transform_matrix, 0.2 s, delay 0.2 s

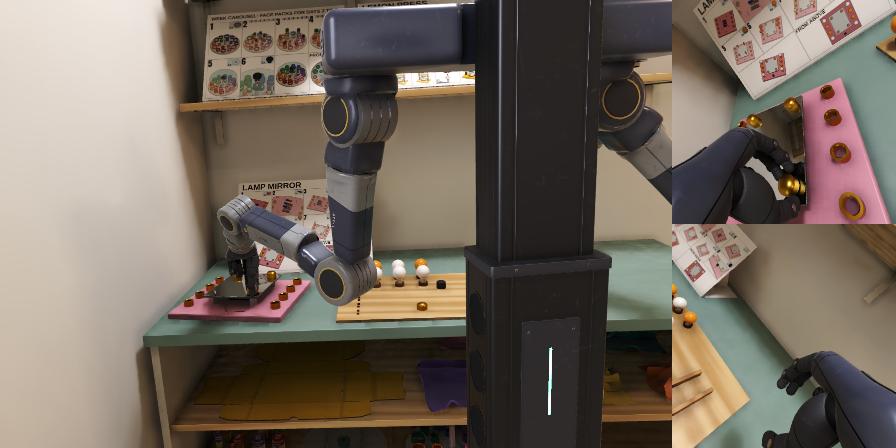R 416 -311 254, 14 4 -99, 96 26 14, 50, tips 15 14 124, 24 79 126, 6 79 125, -10 41 66, -22 39 60. L 441 450 58, 1 0 -100, -99 -11 -1, 24, tips 14 -27 124, 24 -67 125, 6 -65 125, -10 -43 57, -22 -41 51. Base. Camera -800 316 460, 98 -6 -20, -8 -100 -6
right matrix: -0.259 0.956 0.138 0.416 0.966 0.256 0.036 -0.311 -0.001 0.143 -0.990 0.254; gripper: 0.050; thumb: 0.015 0.014 0.124; index: 0.024 0.079 0.126; middle: 0.006 0.079 0.125; ring: -0.010 0.041 0.066; little: -0.022 0.039 0.060
left matrix: 0.109 -0.994 0.007 0.441 -0.994 -0.109 -0.002 0.450 0.003 -0.007 -1.000 0.058; gripper: 0.024; thumb: 0.014 -0.027 0.124; index: 0.024 -0.067 0.125; middle: 0.006 -0.065 0.125; ring: -0.010 -0.043 0.057; little: -0.022 -0.041 0.051
base: 0.000 0.000 0.000

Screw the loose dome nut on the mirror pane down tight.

right matrix: -0.259 0.956 0.137 0.417 0.966 0.256 0.037 -0.311 0.000 0.142 -0.990 0.254; index: 0.024 0.080 0.126
left matrix: 0.787 -0.617 0.006 0.441 -0.617 -0.787 0.013 0.451 -0.004 -0.014 -1.000 0.059; thumb: 0.014 -0.026 0.124; index: 0.024 -0.066 0.125; middle: 0.006 -0.064 0.125; ring: -0.010 -0.043 0.056; little: -0.021 -0.041 0.051
